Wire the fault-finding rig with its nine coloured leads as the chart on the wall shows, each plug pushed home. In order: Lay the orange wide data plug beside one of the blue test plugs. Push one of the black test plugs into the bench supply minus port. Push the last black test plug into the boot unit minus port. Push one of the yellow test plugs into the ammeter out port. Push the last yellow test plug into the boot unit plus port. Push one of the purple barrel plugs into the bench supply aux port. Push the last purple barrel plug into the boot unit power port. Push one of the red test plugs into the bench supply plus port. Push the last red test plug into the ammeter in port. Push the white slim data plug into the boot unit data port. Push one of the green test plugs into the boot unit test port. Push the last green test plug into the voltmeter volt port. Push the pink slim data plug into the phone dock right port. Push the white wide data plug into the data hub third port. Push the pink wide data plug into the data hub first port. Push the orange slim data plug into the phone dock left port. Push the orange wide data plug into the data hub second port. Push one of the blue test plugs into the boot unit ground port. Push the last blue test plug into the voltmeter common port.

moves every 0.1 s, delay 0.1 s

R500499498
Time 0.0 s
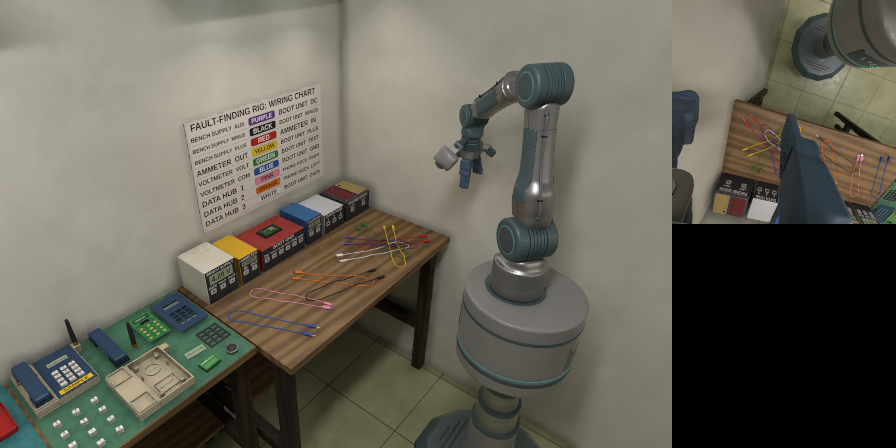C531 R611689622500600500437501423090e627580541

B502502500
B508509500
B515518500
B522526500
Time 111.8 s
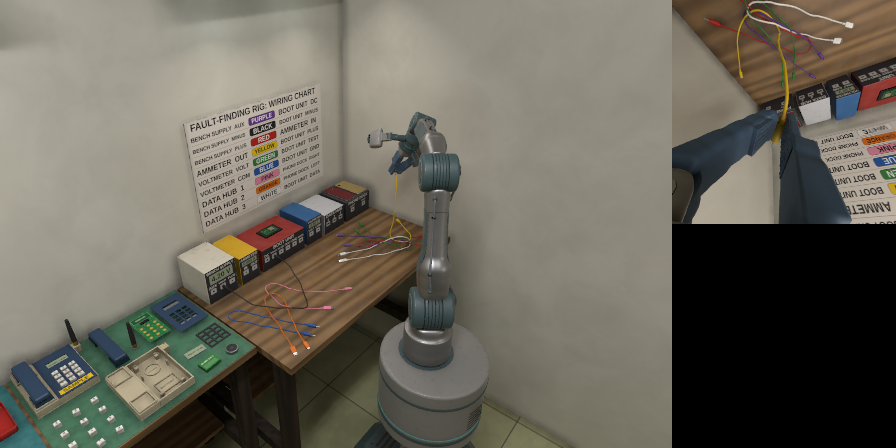C531 R551693666468585542406476477010e569640545

R500469496509500501500
R500458493512500502500
R499456494512500502500
R499455495512500502500
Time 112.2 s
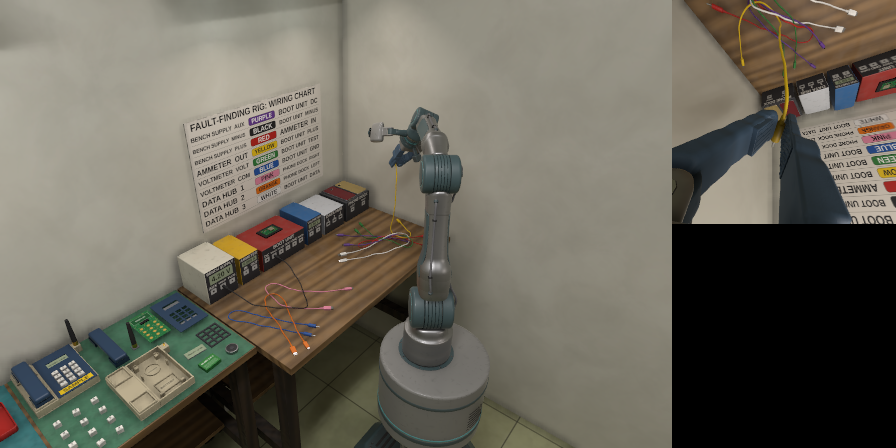C531 R551683665467580551406477474010e569639539

R498454495513500502500
R498453495513500502500
R497453494513500502500
R497454495513500502500
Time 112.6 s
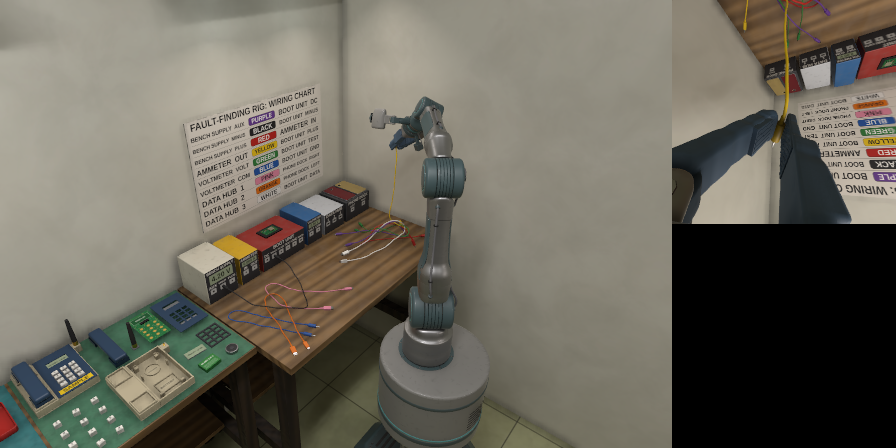C531 R550661663465567566407480470010e568637528

R496454494513499503500
R496454493513499503500
R496454493513499502500
R495453493513499502500
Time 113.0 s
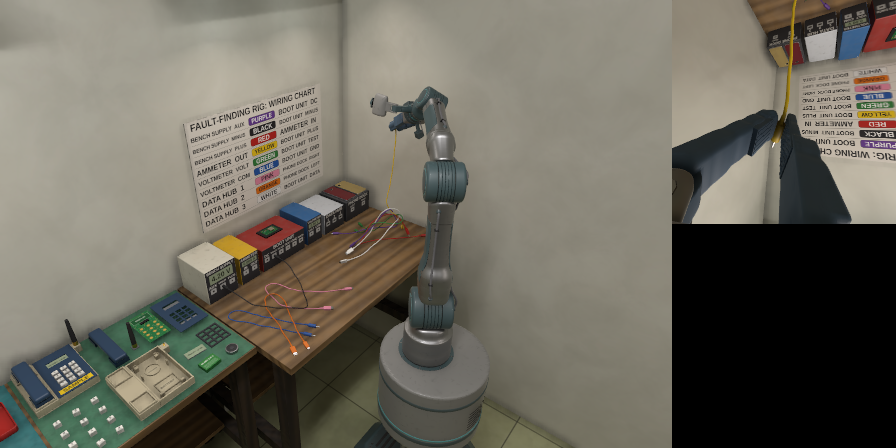C531 R549645662462554575408483466010e568637523

R495453493512499503500
R495453493512499503500
R494454492512499502500
R493455491509499502500
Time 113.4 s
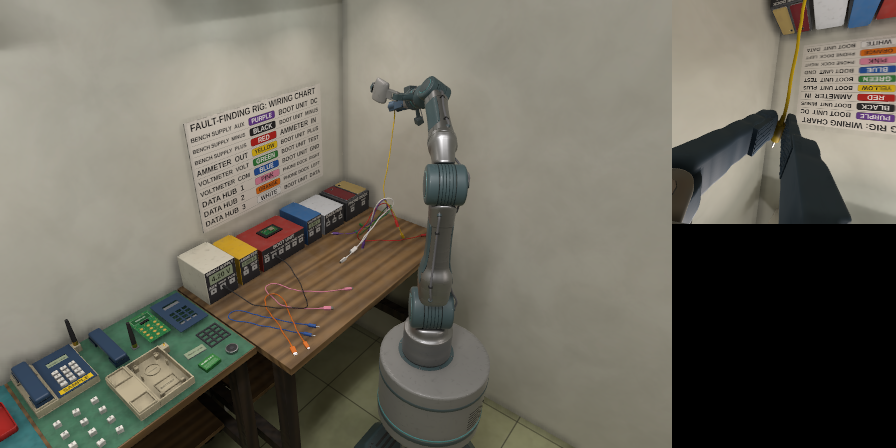C531 R547625659459539583409486462010e568637519

R493456491506498501500
R494461492
R495468492501498500500
R497481494
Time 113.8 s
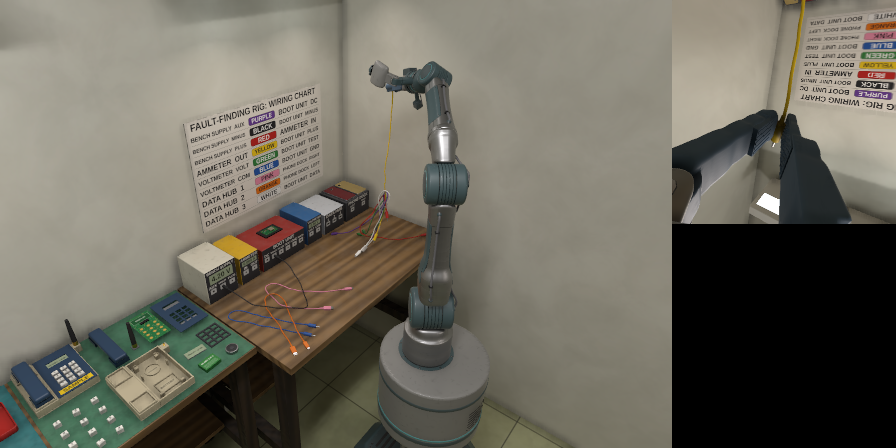C531 R544606656457531585410489459010e568637523

R500493497
hold
hold
R500498498
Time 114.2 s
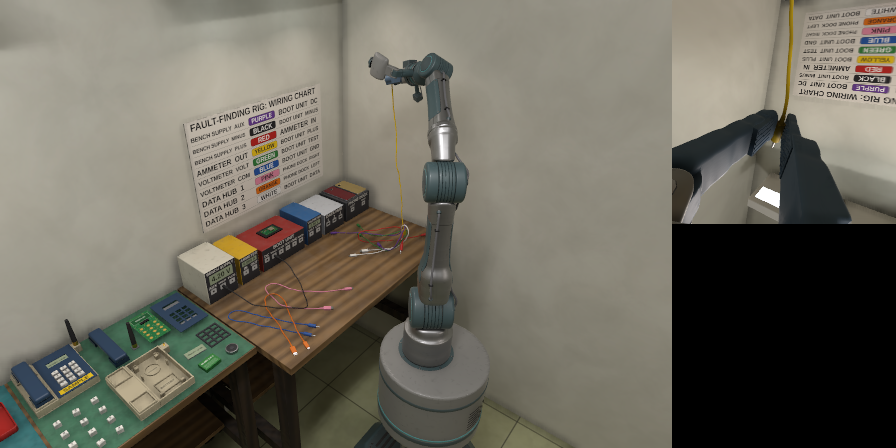C531 R543603655456531585410489458010e568637523

hold
hold
hold
hold
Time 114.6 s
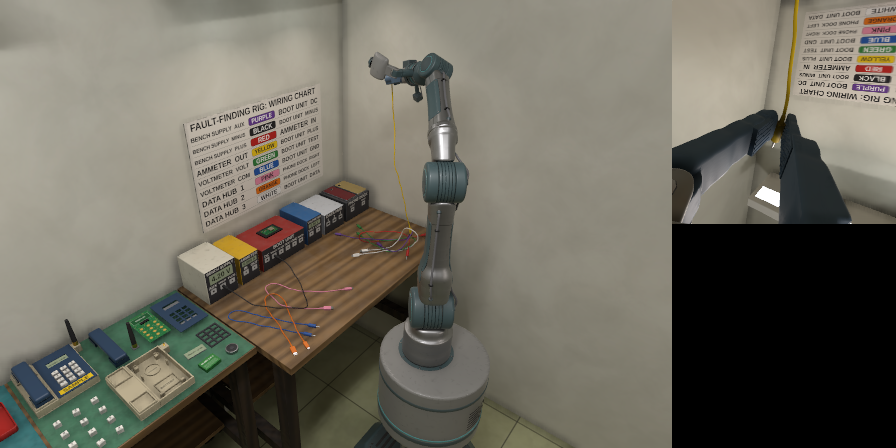C531 R543603655456530585410489458010e568637523

hold
hold
hold
hold
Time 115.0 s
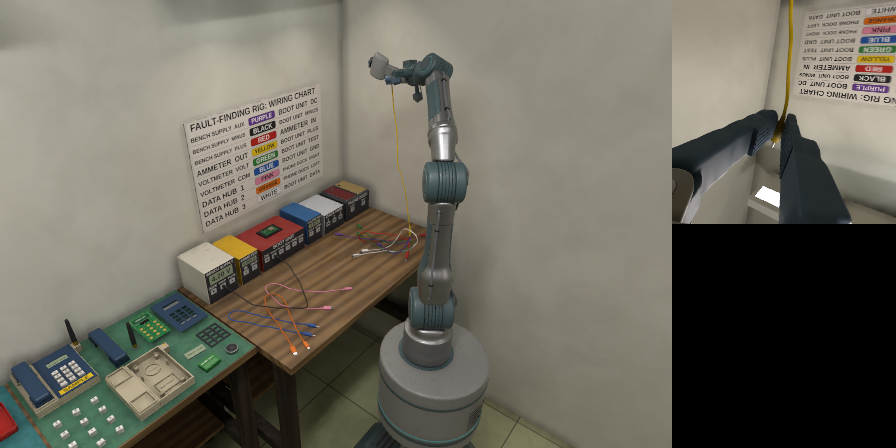C531 R543603655456530585410489458010e568637523

hold
hold
hold
hold
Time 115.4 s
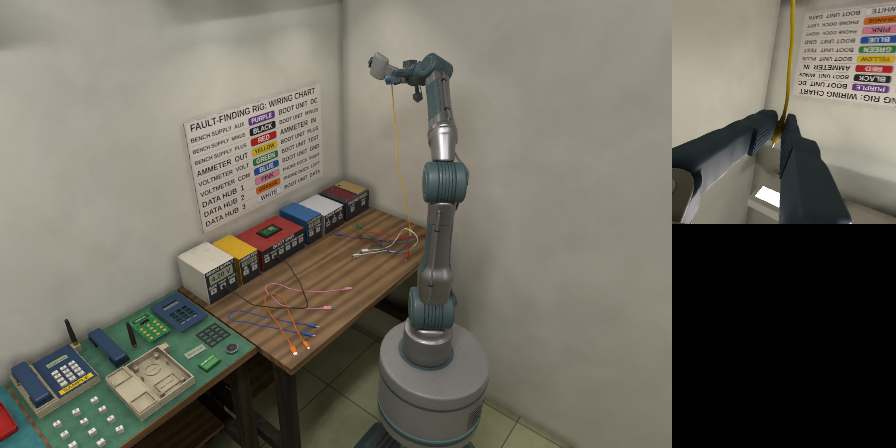C531 R543603655456530585410489458010e568637523

hold
hold
hold
hold
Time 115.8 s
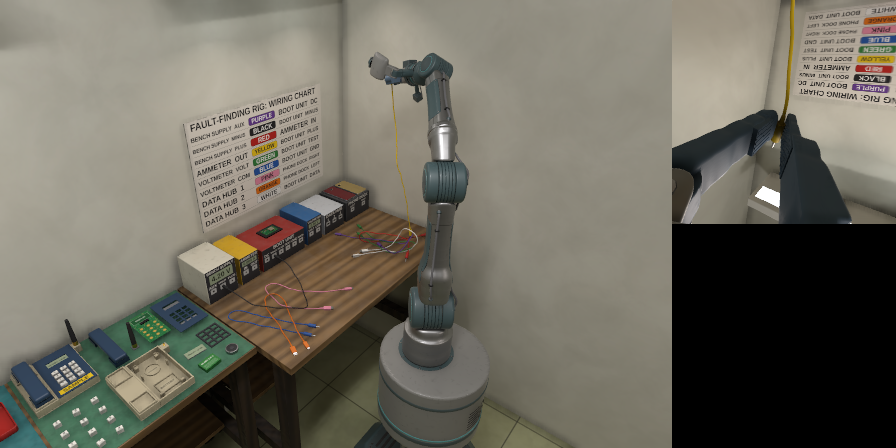C531 R543603655456530585410489458010e568637523

hold
R499497496
R494492491500499501500
R489487484500498501500
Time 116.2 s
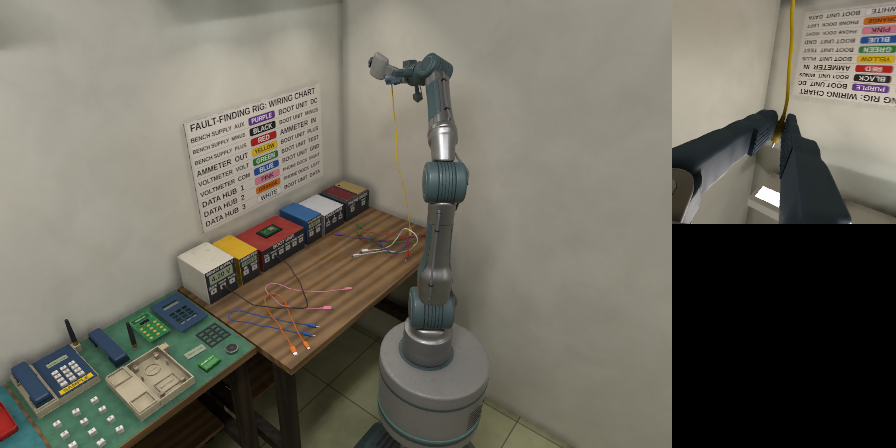C531 R543603655456530585410488457010e568637523

R486484481500497501500
R485485480500496502500
R485487481500496502500
R484487480500496502500
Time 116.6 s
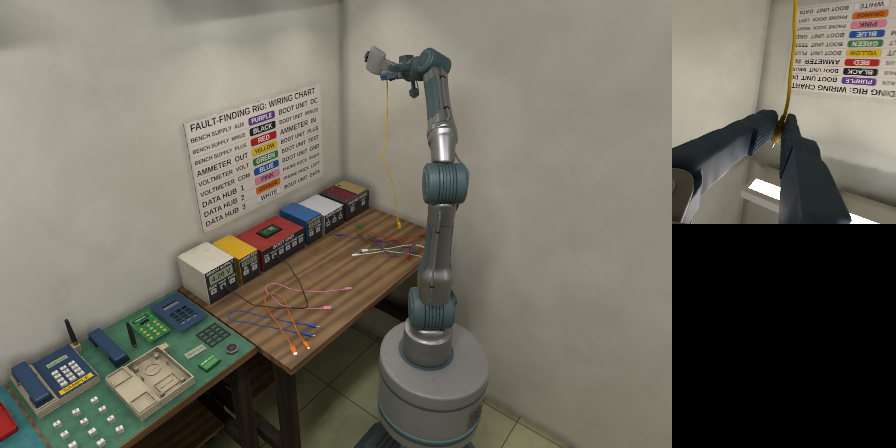C531 R537597648452529582413486454010e568637521

R484486479500496502500
R484487479499496502500
R484489479499496502500
R486491481500496501500
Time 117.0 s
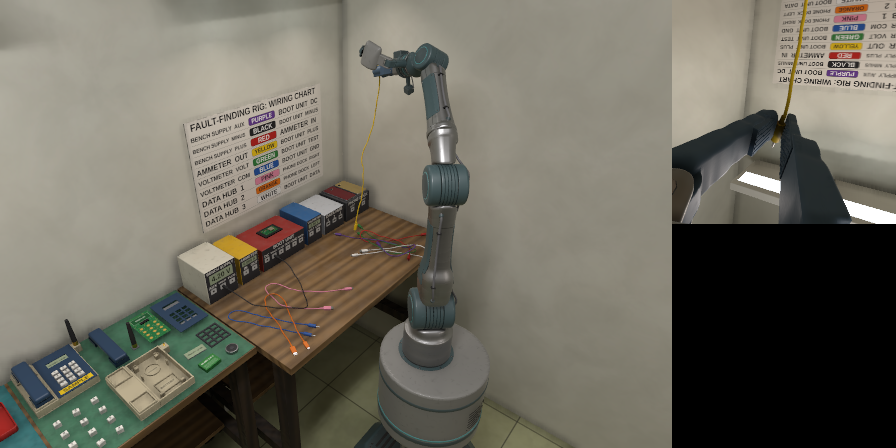C531 R530592640446529579416483449010e568637519

R492494487500497501500
hold
hold
hold
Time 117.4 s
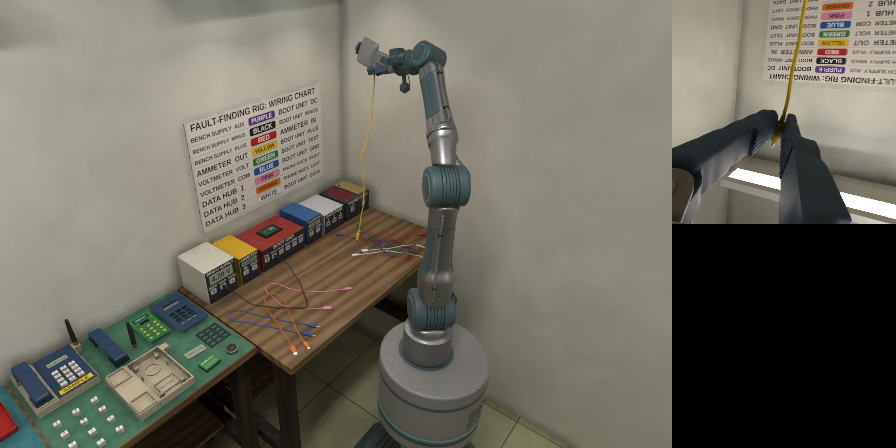C531 R526591636444528578417482447010e568637518

hold
hold
hold
hold
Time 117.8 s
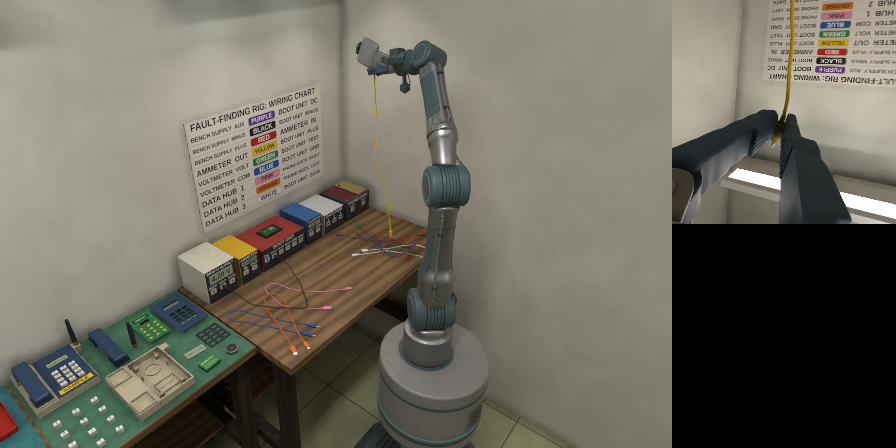C531 R527591636444528578417482446010e568637518

hold
hold
hold
hold
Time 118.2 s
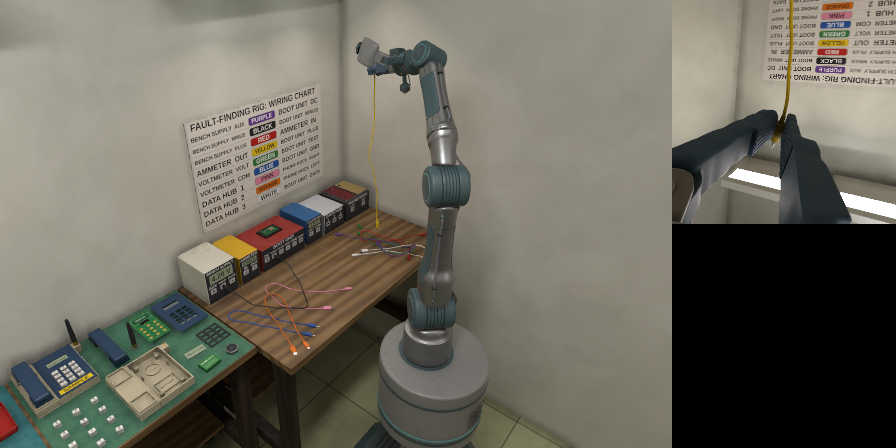C531 R527591636444528578417482446010e568637518

hold
hold
hold
hold
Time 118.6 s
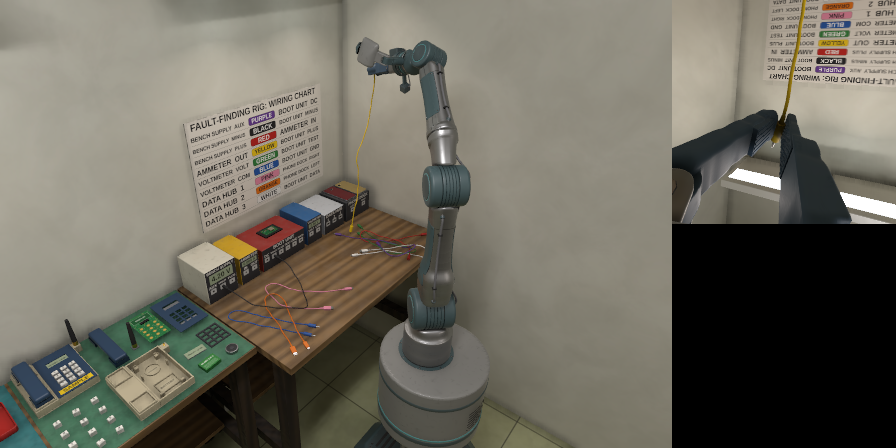C531 R527591636444528578417482446010e568637518

hold
hold
hold
hold
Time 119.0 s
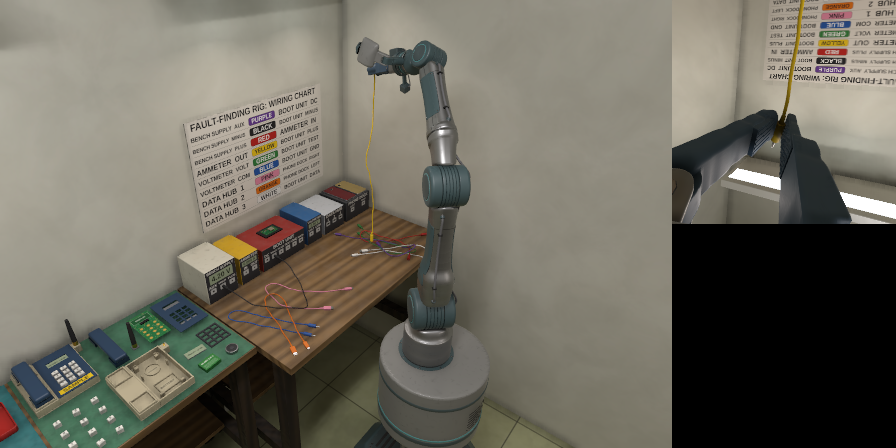C531 R527591636444528578417482446010e568637518

hold
hold
hold
hold
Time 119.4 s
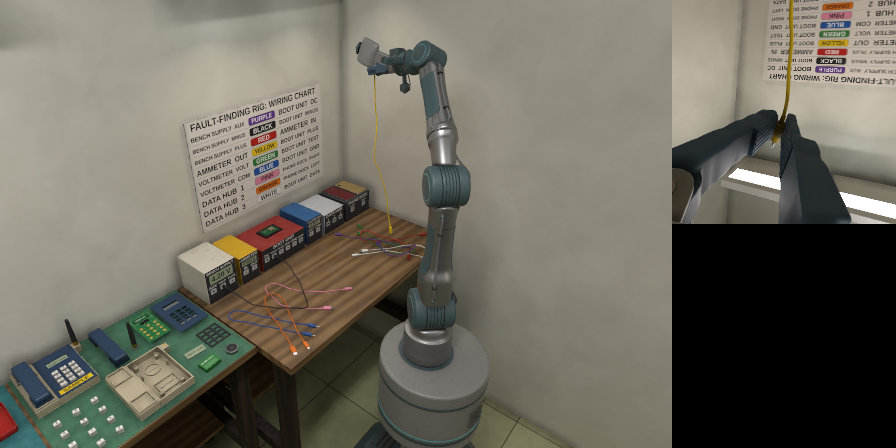C531 R527591636444528578417482446010e568637518

hold
hold
hold
hold
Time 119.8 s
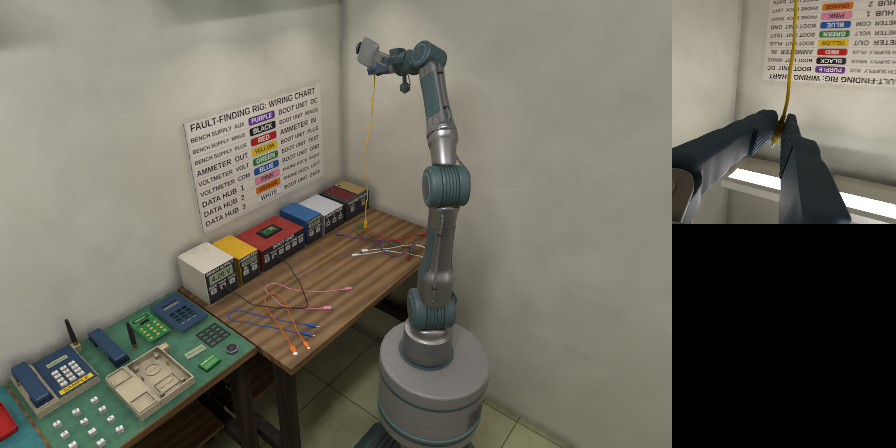C531 R527591636444528578417482446010e568637518

hold
hold
hold
hold
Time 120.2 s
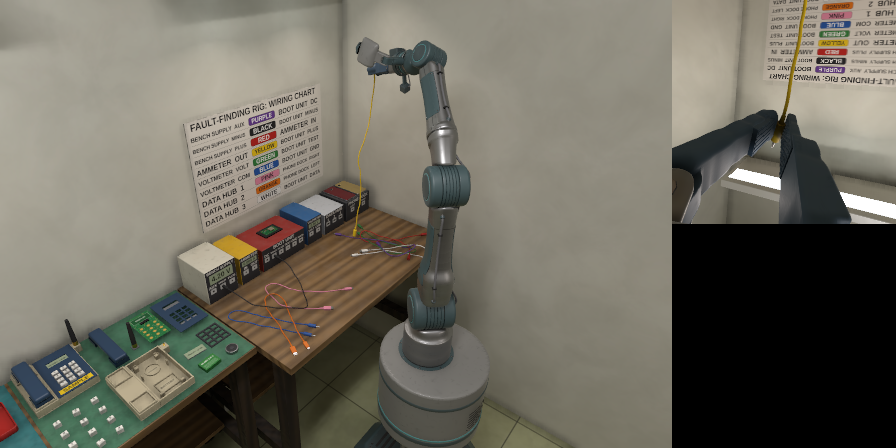C531 R527591636444528578417482446010e568637518

hold
hold
hold
hold
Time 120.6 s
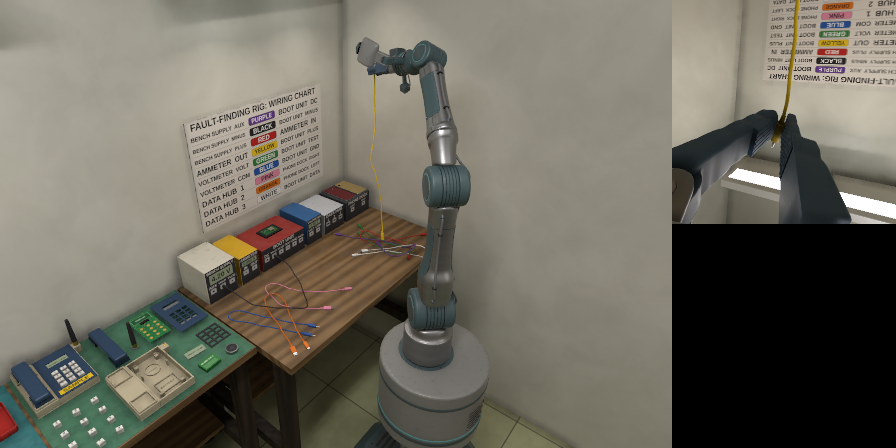C531 R527591636444528578417482446010e568637518

hold
hold
R488502493500497500500
R474506488500494500500
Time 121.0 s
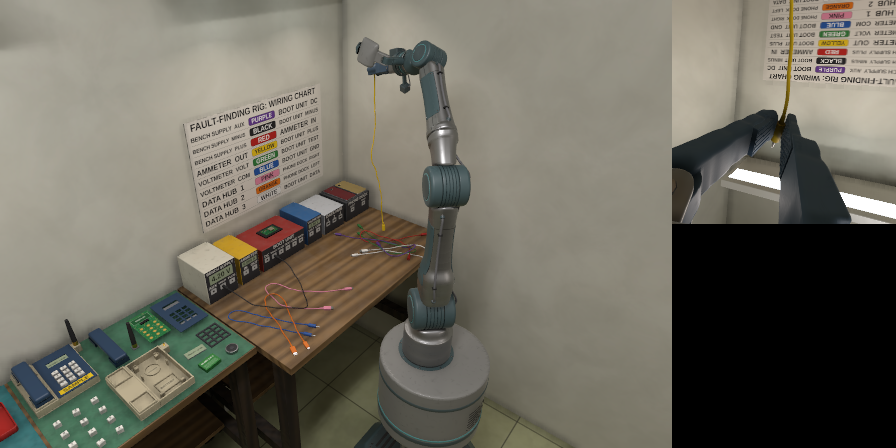C531 R526591636443528577418482446010e568637517

R459510483500491500500
R450514480500488499500
R445519481501487499500
R444522484501487499500
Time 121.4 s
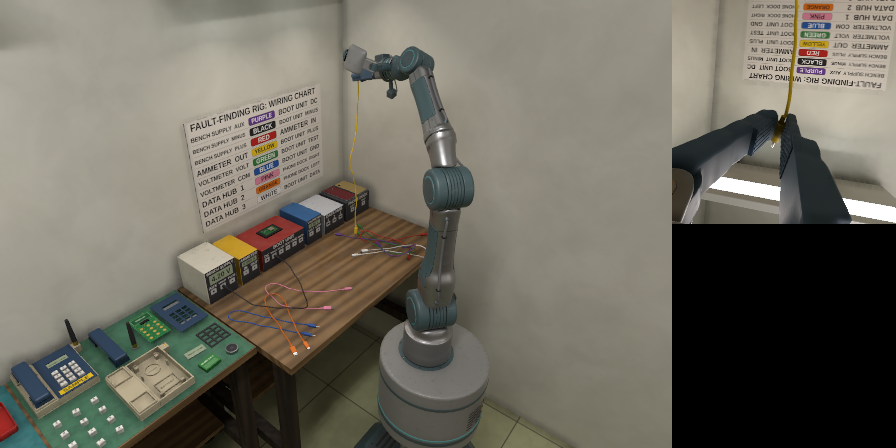C531 R508596629433529569426483435010e570637514

R446526487502487498500
R449529490502487497500
R454534492503488496500
R462540493504490493500
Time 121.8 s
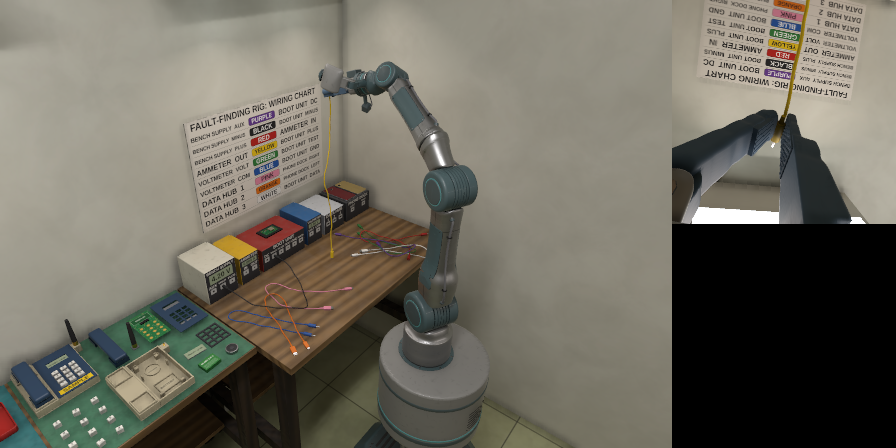C531 R488606625424530558436487424010e570637515

R476548490501491489500
R490552485497491485500
R504552476495492483500
R512551468494493484500
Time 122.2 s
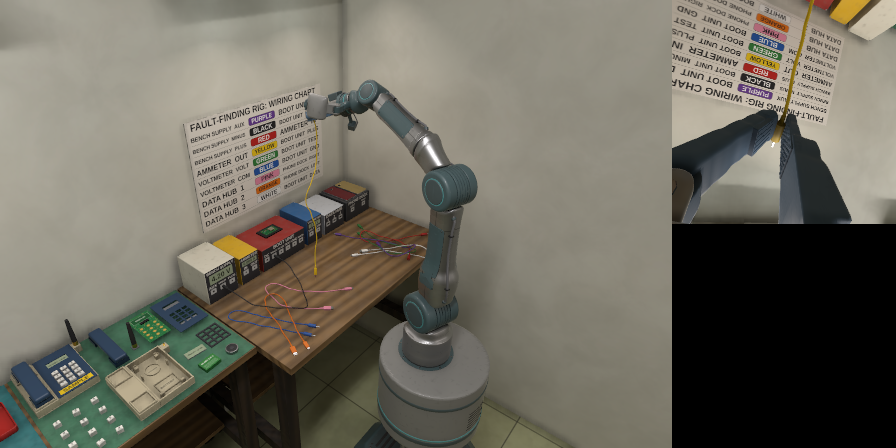C531 R476626622423541549446497416010e570637516

R516547461493493486500
R515546459493493487500
R511545458492493488500
R507545458491492488500
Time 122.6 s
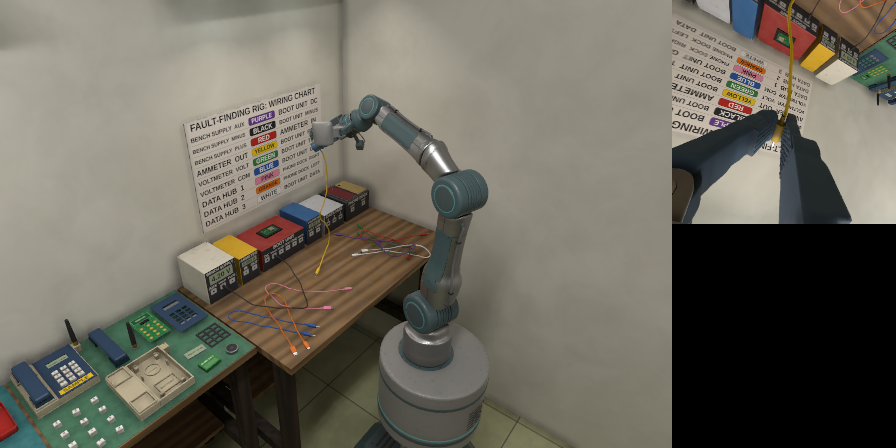C531 R481648607429560537455500411010e576638508

R503546458490492488500
R499547459490492489500
R494548461490493489500
R490549464489494489500
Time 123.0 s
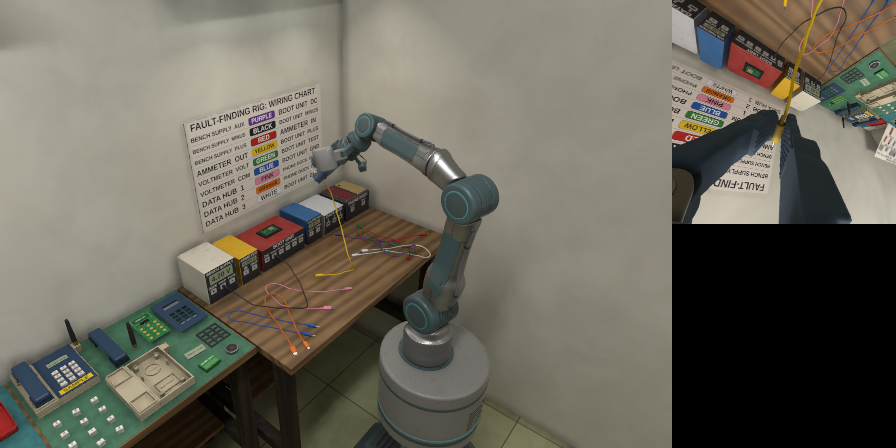C531 R483668589436574521464496407010e581639504

R487550468488495489500
R484550471488496490500
R480551475488498490500
R477551480488500489500
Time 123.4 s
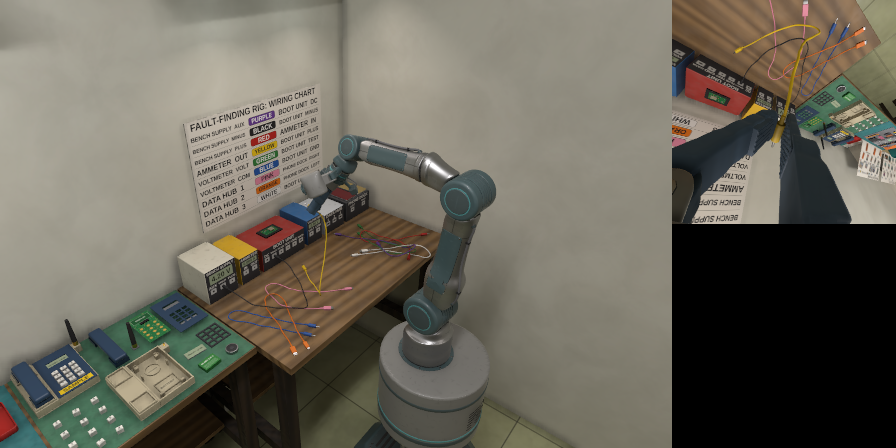C531 R476692574450586502469484406010e577638512

R474551488489503489500
R472550495489504489500
R471549501489505490500
R471548507490506490500
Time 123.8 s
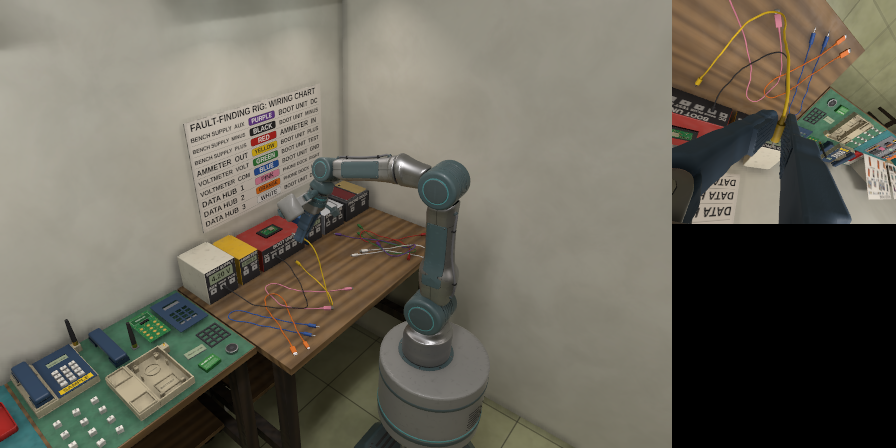C531 R464715570465593489462475411010e560637526

R471547514491507490500
R471545519492507490500
R471544523492506491500
R472542525493506493500
